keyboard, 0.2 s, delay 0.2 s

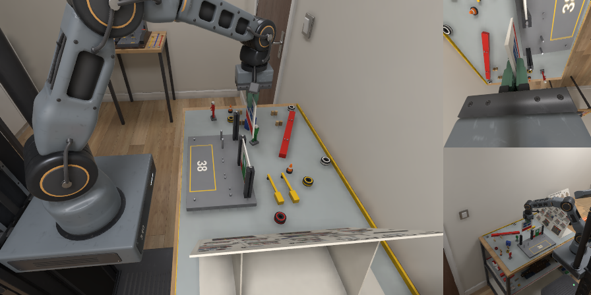R 92 355 600, 3 100 1, -100 3 -9, 3. Base. Camera 609, 0 67 74, 100 -1 0

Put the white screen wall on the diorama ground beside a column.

> a2 w1 x3
